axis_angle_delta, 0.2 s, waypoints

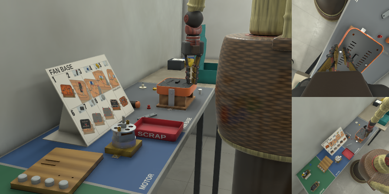R 412 -277 119, -1 0 -100, 73 68 0, 16. Base. Camera -88 995 414, 49 -83 -27, -86 -51 0

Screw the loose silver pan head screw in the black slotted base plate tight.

position: 0.1 -0.1 0.2; rotation: 0.04 -0.07 -1.00 0.1
base: 0.0 -0.1 0.0
